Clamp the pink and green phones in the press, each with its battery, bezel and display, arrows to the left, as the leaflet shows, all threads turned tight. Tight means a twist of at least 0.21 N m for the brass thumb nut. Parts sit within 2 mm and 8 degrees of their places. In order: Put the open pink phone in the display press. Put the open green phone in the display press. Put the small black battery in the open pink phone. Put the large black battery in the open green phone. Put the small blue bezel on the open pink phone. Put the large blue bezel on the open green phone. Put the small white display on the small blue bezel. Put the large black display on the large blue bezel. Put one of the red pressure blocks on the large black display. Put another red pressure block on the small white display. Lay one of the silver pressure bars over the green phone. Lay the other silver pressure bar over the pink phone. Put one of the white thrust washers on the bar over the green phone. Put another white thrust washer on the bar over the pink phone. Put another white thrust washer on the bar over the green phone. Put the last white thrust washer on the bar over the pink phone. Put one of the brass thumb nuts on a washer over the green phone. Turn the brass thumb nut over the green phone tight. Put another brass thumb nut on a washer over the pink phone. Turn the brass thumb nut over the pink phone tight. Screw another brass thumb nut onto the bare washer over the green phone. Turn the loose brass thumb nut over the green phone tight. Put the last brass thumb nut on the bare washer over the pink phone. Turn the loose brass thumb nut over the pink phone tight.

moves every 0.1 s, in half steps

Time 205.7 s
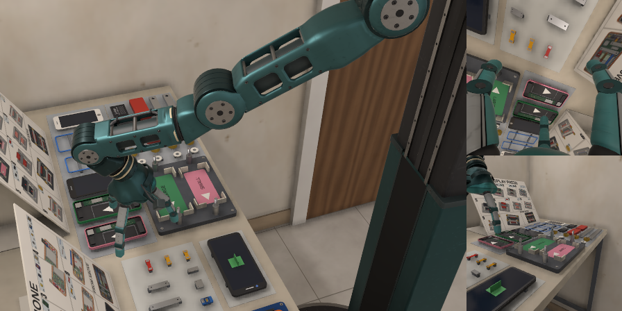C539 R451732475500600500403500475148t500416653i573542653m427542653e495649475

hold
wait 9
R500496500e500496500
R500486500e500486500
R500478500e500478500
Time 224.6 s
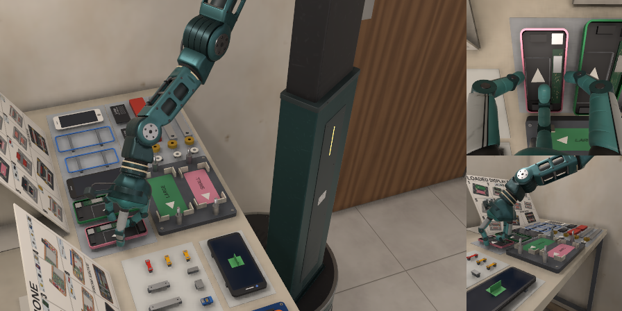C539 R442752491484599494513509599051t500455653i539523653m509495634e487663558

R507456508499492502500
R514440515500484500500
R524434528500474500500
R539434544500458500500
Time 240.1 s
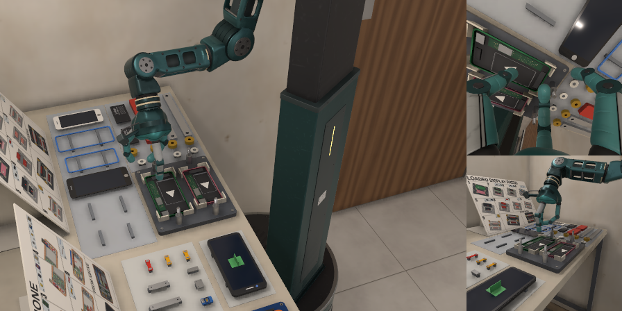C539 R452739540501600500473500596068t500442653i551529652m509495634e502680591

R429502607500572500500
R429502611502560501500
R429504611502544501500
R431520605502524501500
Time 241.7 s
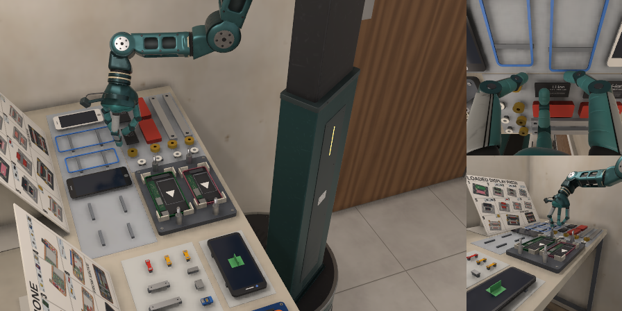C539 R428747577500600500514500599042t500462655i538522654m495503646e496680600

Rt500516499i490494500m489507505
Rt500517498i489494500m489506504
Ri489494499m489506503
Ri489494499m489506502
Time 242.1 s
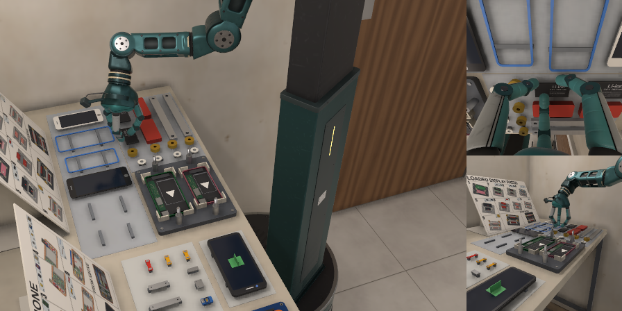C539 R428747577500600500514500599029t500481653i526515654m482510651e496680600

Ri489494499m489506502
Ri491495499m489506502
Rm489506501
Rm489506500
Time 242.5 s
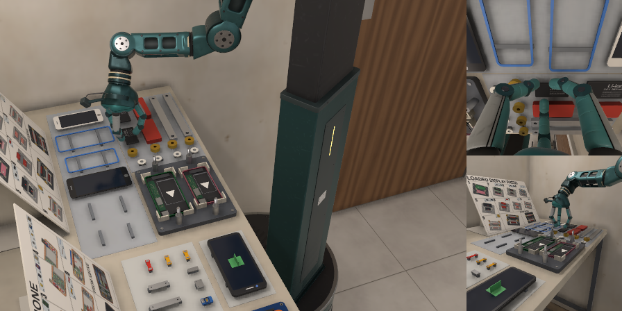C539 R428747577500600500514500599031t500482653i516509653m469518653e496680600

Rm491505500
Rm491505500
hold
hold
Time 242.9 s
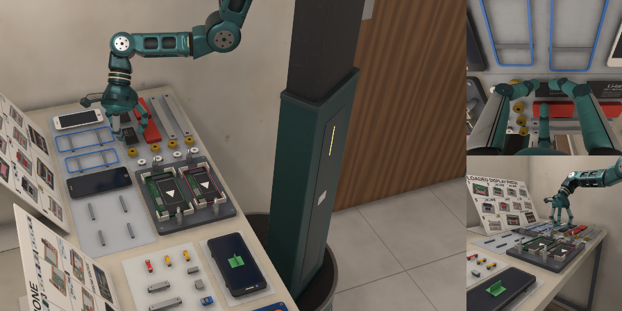C539 R428747577500600500514500599038t500482653i515509653m460523653e496680600

hold
hold
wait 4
R500508500
R502516501
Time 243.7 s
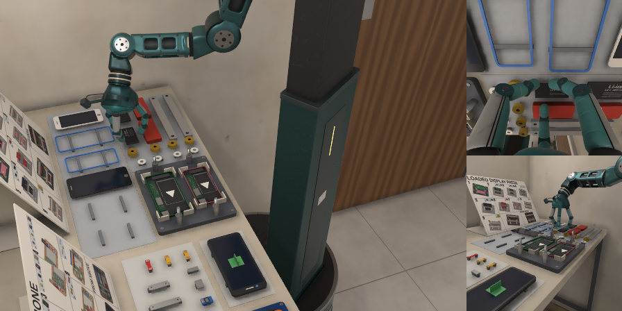C539 R428748577500600500514500599039t500482653i515509653m459524653e496680600

R502522501
R502524501
R500518500
R500510500
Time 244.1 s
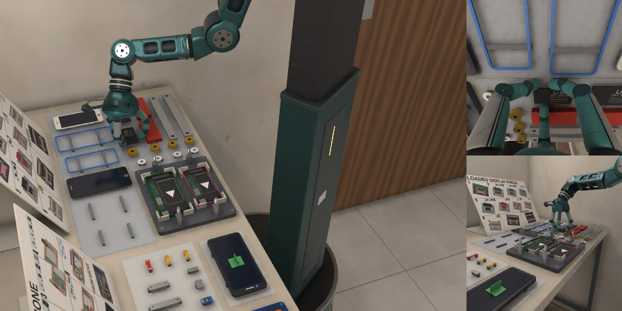C539 R428752577500600500514500599039t500482653i515509653m459524653e495679600

R500504500
hold
Rm499501500
Rm498501499
Rm508495499
Rm510494500
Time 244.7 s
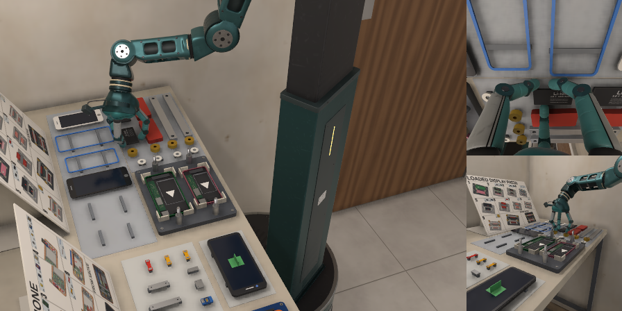C539 R428753577500600500514500599036t500482653i515509653m462522652e495679600

hold
Rm506496500
Rt500501499i500500499m509495499
Rt500502499m512493498
Ri500500498m512493497
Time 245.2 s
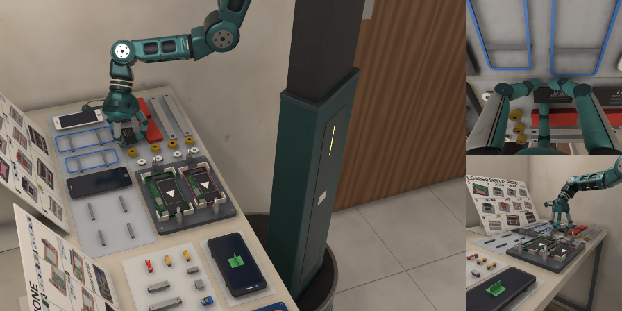C539 R428753577500600500514500599034t500481653i516509653m466520653e495679600

Rt500503498m513493496
Rt500504499i499499499
Ri498499500
hold
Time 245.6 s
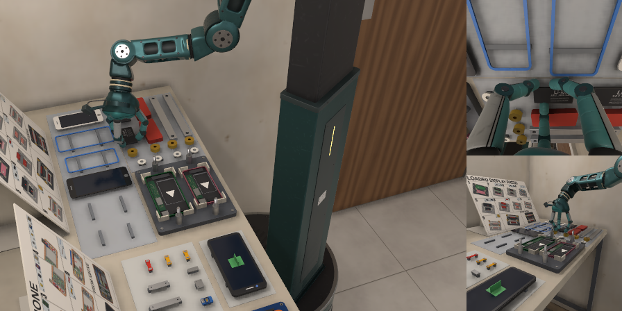C539 R428753577500600500514500599034t500482653i516509652m466519653e495679600

hold
R500486500
R500474500
R500472500
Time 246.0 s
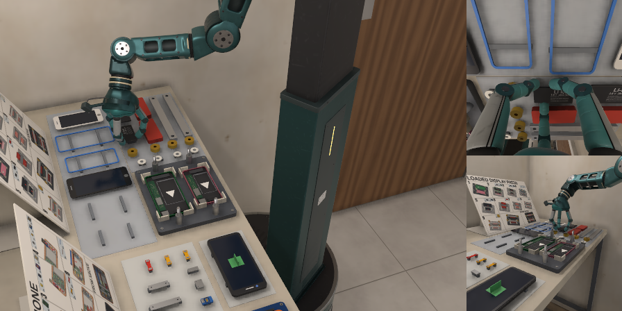C539 R428750577500600500514500599034t500482653i516509652m466519653e495680600

R502478501
R500488500
R500496500
hold
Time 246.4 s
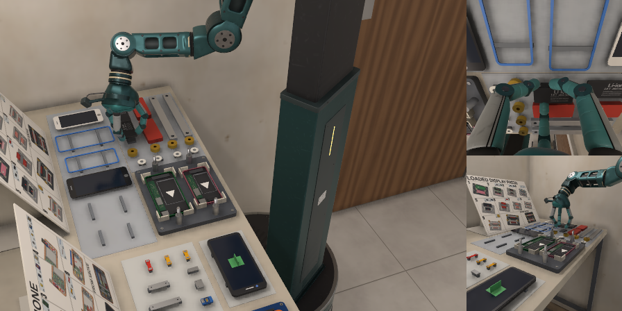C539 R428747577500600500514500599034t500482653i516509652m466519653e496680600

hold
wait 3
R501488498
R509472492
R533446470497500498500
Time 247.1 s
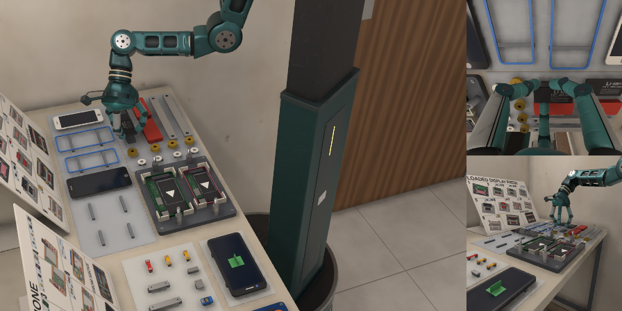C539 R429744576500600500514500599034t500482653i516509652m466519653e497680600

R561428446494500498500
R584436428492500497500
R597458418491500496500
R601480413489500494500
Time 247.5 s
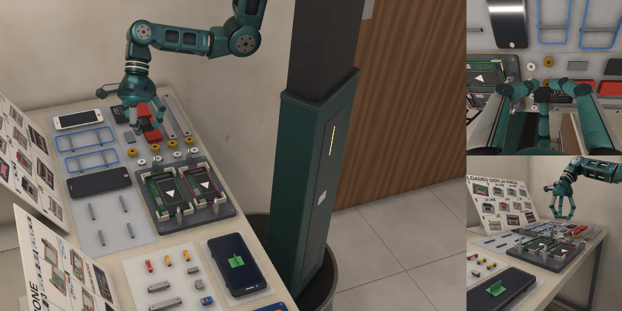C539 R445732562501600495514505599034t500482653i516509652m466519653e510682600

R601494413489498494500
R599502415489498494500
R598508413489500494500
R598528413488500496500
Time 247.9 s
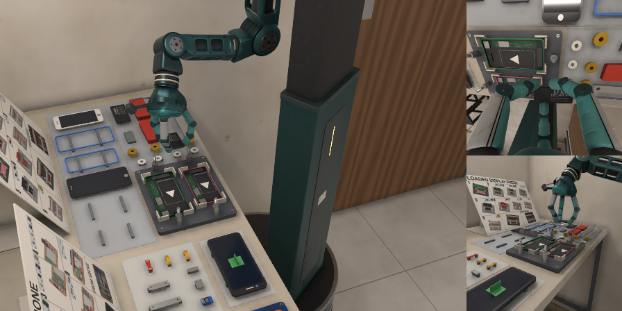C539 R466731543505599488514511598034t500482653i516509652m466519653e521683603

R595548417488500496500
R577558435491500496500
R552552457492500497500
R527532478
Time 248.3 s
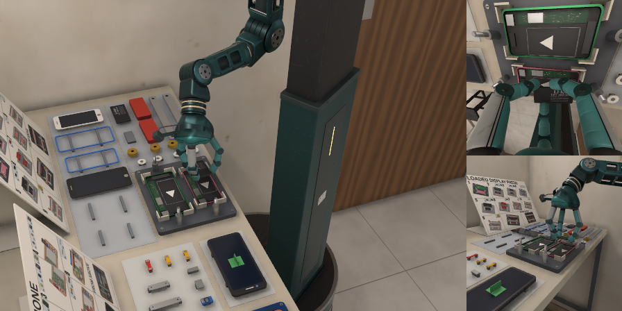C539 R483742529507598482514516598034t500482653i516509652m466519653e523683607

R509512492
hold
hold
hold
hold
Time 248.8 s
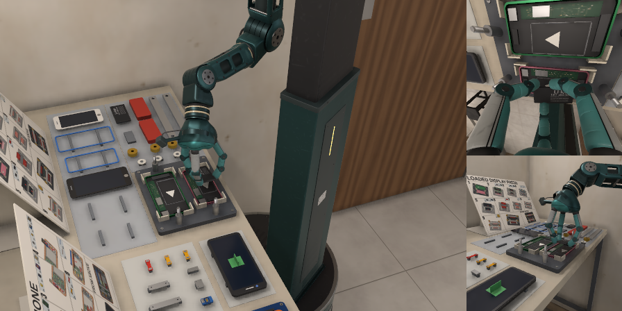C539 R484743528508598481514518597034t500482653i516509652m466519653e523683607

hold
R499506502
R500510500
R500516500
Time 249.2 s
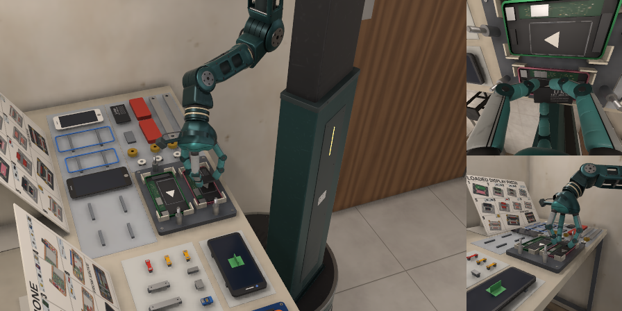C539 R484745528508598481514518597034t500482653i516509652m466519653e523683607

R500522500
R502520501
R500512500
R500506500
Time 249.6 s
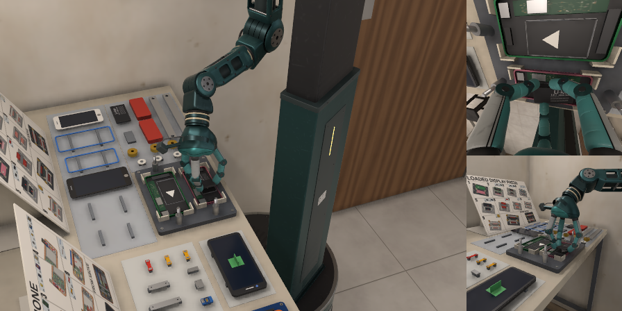C539 R484748528508598481514518597034t500482653i516509652m466520653e523683607

R500502500
hold
Rt500500499i499500500m503498499
Rt500493500i504502501m498501500
Rt500491499i507504500m495503499
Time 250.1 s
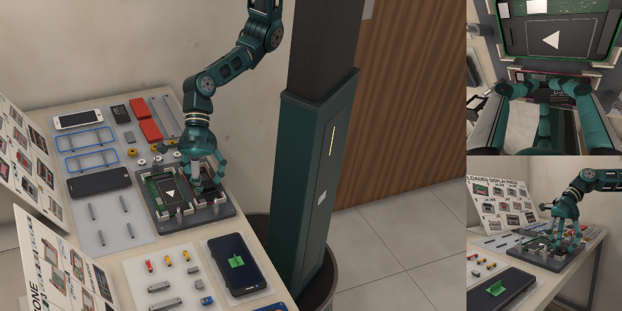C539 R484748528508598481514518597036t500480652i516509652m465520653e523683607

Rt500491499m494503500
Rt500496500i507504500m496502500
Rt500501501i507504501m500500501
Rt500504501i505503502m502499500
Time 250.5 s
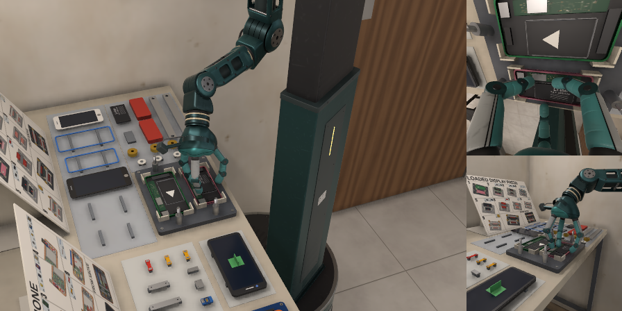C539 R484748528508598481514518597048t500473652i521512651m460523653e523683607

Ri502501502
Ri497498502m502499500
R500502500i494497501
Ri494497501
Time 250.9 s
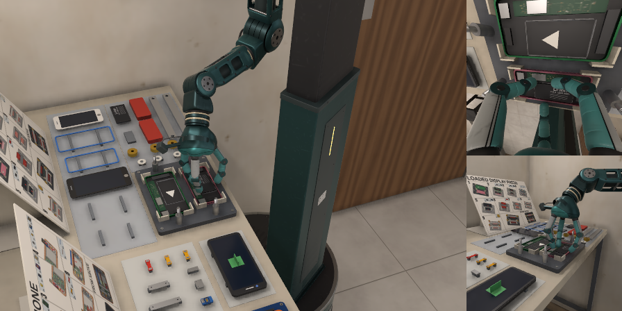C539 R484748528507598481514518597042t500476653i519511652m463522653e523683607

Ri495497501
Ri499500501
Ri504502500
R501500498i507504499
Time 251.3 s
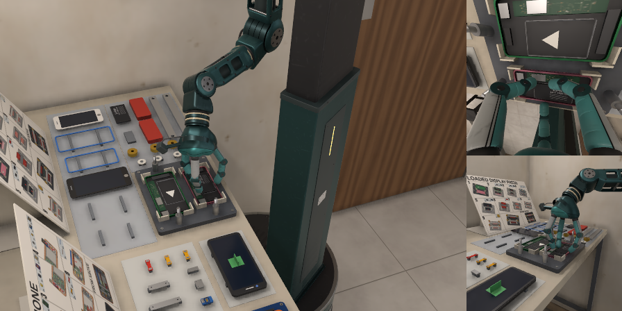C539 R484748528507598481514518597040t500476653i516509652m463521653e523683607

R500490500i507504499
R495474506i507504499
R478448526502500501500i503501500
R458426546503500502500i499500501m499501500
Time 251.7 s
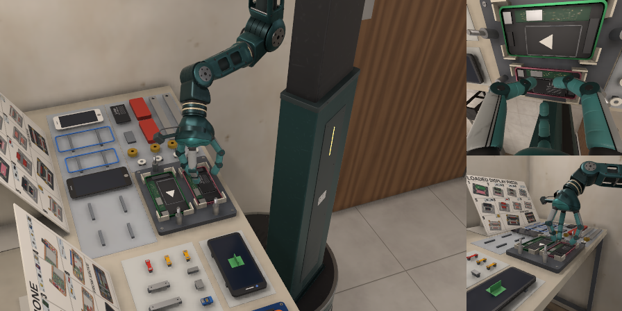C539 R481740532507598482514517598045t500476653i523513651m463521653e524683608

R435430569506500502500
R419446587509500502500
R412470594509500502500
R411488595508500503500
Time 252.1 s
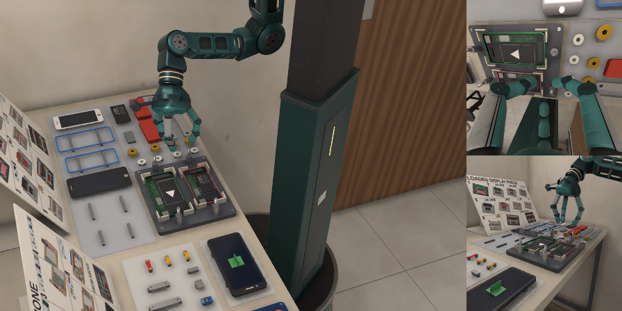C539 R464731550505599486514513598044t500476653i521512652m462522653e523683605

R411498595508500503500
R411500595509500504500
R411500595510500503500
R411500595510500503500
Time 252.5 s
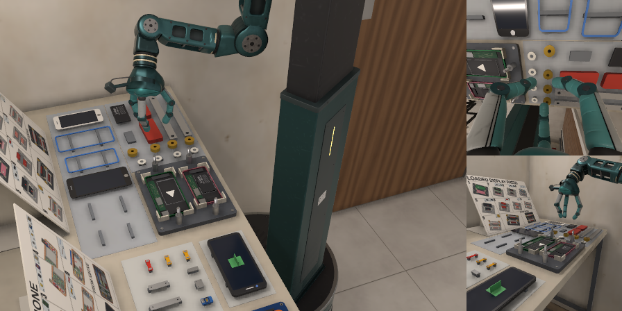C539 R446731570503600491514508599044t500476653i521512652m462522653e513683601

R411500595509500504500
R411504595509500504500
R412520597509500502500
R415540593509500502500
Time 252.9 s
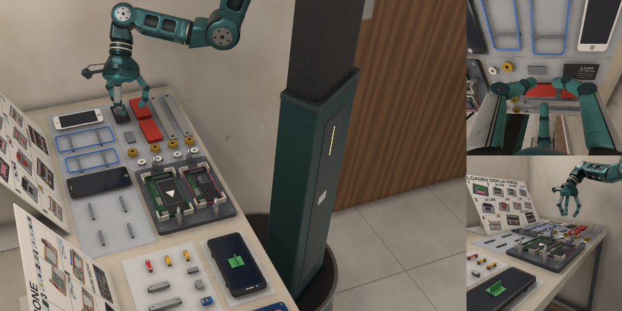C539 R427734591502600497514503599044t500476653i521512652m462522653e496680604

R429558577508500503500
R447568558
R472556531503500502500
R490532513
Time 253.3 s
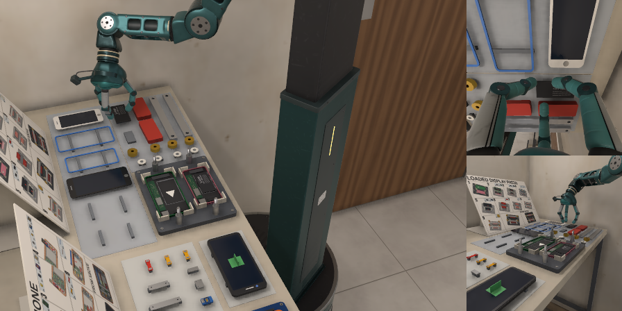C539 R417746601501600499514501599044t500476653i521512652m462522653e483675608

R499514502
hold
R501500498
hold
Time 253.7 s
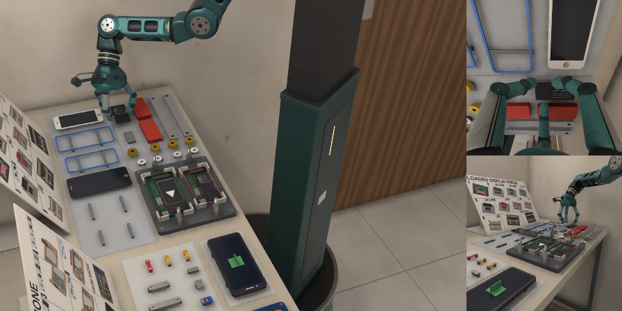C539 R417747601500600500514500599044t500476653i521512652m462522653e483674608

Rt500506500i495497500m490506500
hold
hold
Rm496502499
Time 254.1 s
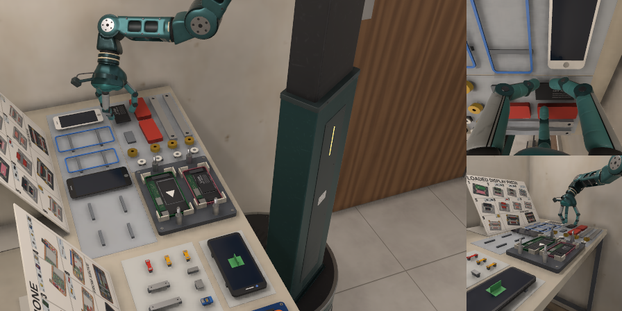C539 R417747601500600500514500599044t500482653i516509652m453527653e483675608

hold
hold
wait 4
R500508500
R499516502500502500500
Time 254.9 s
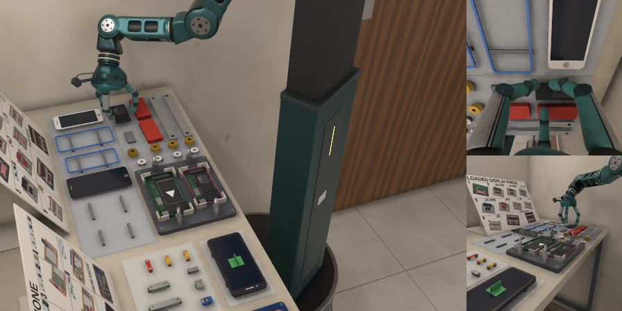C539 R417748601500600500514500599045t500482653i516509652m452528652e483675608

R499522502
R500522503
R503514502
R505506504
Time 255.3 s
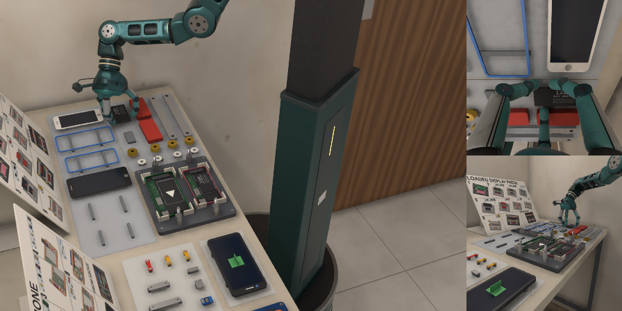C539 R417752602500600500515500599045t500482653i516509652m452528652e482674609

R506502502
hold
R500500500
R494500498
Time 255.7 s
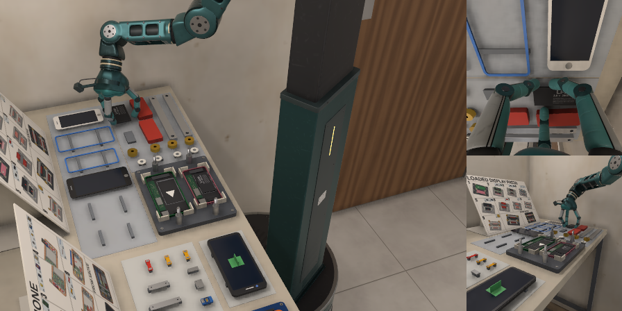C539 R418752602500600500515500599045t500482653i516509652m452528652e482674609

hold
R498502499
R502504501
R503504502
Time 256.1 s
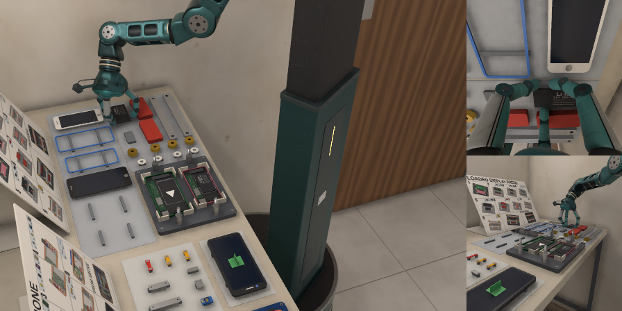C539 R417752602500600500514500599045t500482653i516509652m452528652e482674609

hold
hold
hold
Rm510494500
hold
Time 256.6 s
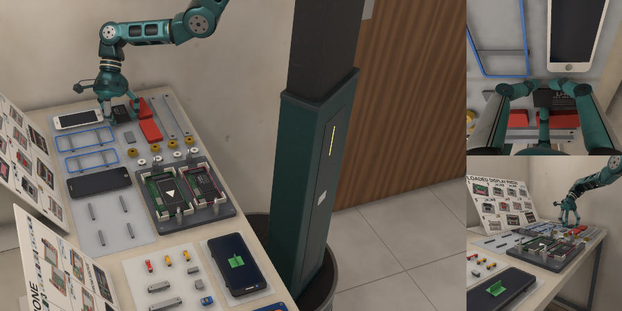C539 R418753602500600500515500599041t500482653i516509652m456525652e482674609

hold
Rm507496500
Rt500501499i499499500m510494499
Rm511493499
Ri498499500m512493499
Rt500502499i497498500m513493498
Rt500503499i496498499
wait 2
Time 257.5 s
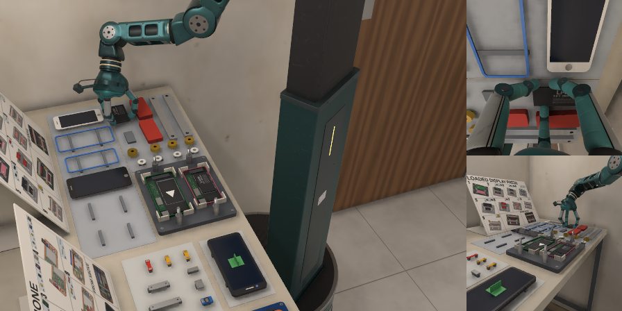C539 R418753602500600500515500599039t500482652i516509653m459524653e482674609

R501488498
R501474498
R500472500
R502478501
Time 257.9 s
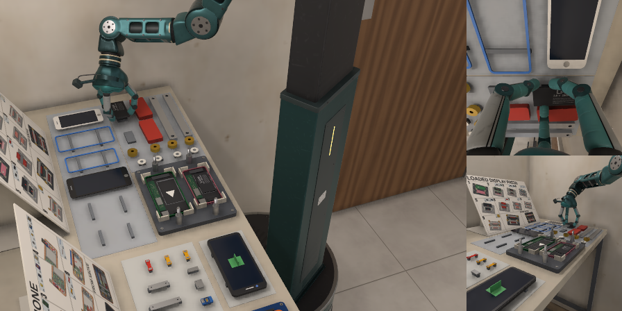C539 R418748602500600500515500599039t500482652i516509653m459524653e483675609

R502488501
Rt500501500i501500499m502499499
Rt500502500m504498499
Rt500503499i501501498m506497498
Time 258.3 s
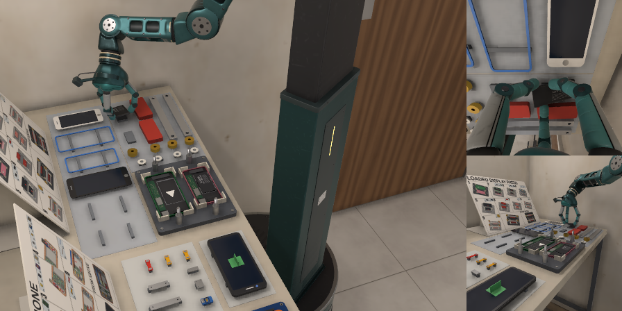C539 R418747602500600500515500599039t500481653i515509652m459523653e484675609

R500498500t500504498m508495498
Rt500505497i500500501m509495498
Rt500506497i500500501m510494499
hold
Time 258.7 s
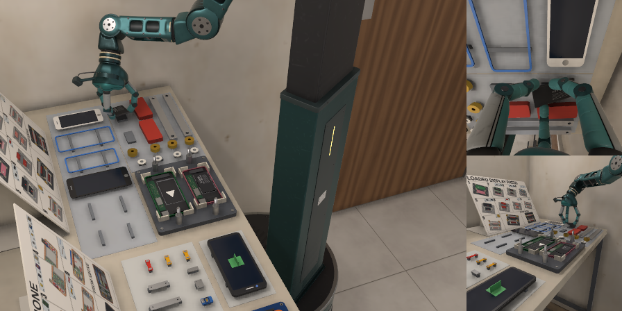C539 R418747602500600500515500599038t500482652i516509652m460523652e484675609

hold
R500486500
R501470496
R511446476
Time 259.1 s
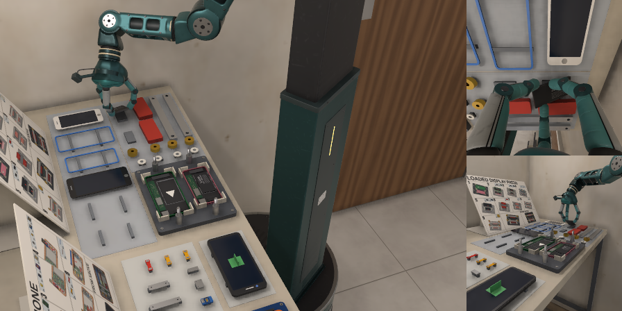C539 R418743601500600500515500599038t500482652i516509652m460523653e485675608

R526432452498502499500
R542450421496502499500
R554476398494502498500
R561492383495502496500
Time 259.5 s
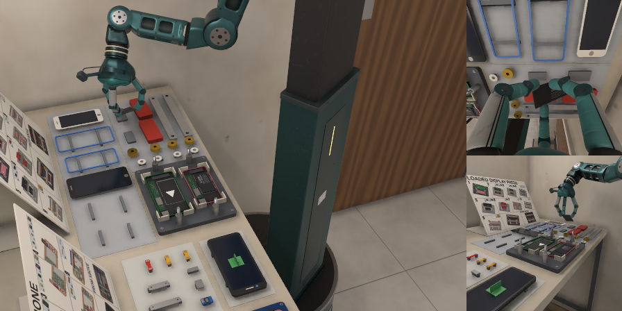C539 R428733583501600497516503599038t500482652i516509652m460523653e494679603

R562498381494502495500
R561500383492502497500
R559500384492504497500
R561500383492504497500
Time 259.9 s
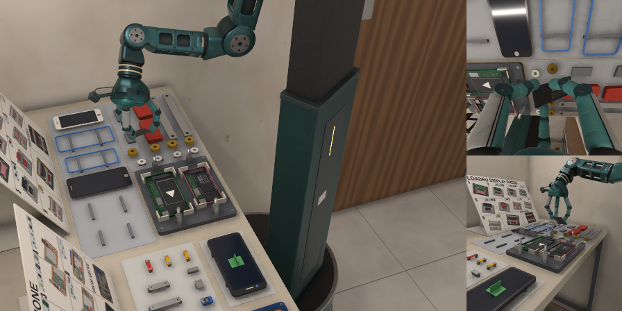C539 R441733558503600493518506598038t500482652i516509652m460523653e504682598

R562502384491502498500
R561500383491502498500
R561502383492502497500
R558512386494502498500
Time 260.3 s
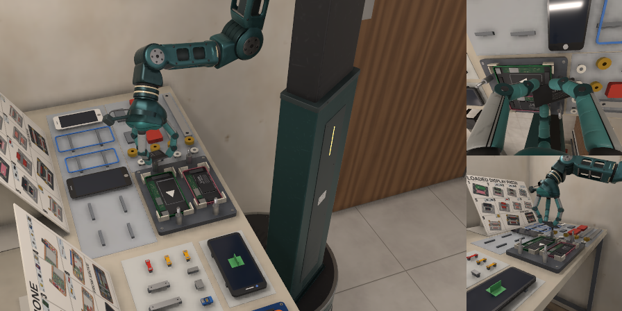C539 R454734533505599489520510597037t500482652i516509652m462522652e508682595

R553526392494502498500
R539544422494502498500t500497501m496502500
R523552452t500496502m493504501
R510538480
